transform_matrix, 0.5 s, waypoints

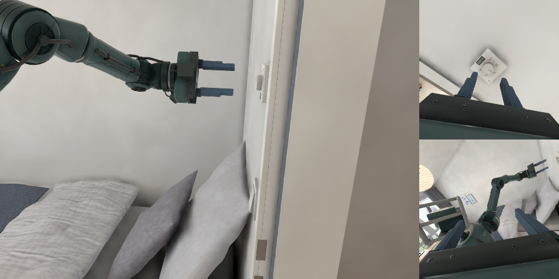R 344 -50 1515, -49 87 -7, 84 45 -32, 110. L 510 666 1410, 100 -1 1, 0 50 87, 50. Camera 518 -143 1507, -5 96 -29, 100 7 4
right matrix: 0.242 0.835 -0.493 0.344 0.213 0.450 0.867 -0.050 0.947 -0.315 -0.069 1.515; gripper: 0.110
left matrix: 0.009 -0.002 1.000 0.510 0.865 0.501 -0.007 0.666 -0.501 0.865 0.007 1.410; gripper: 0.050

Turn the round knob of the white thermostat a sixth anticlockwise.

right matrix: 0.242 0.835 -0.494 0.344 0.213 0.451 0.867 -0.051 0.947 -0.315 -0.068 1.515
left matrix: 0.008 -0.002 1.000 0.570 0.865 0.502 -0.007 0.667 -0.501 0.865 0.006 1.407
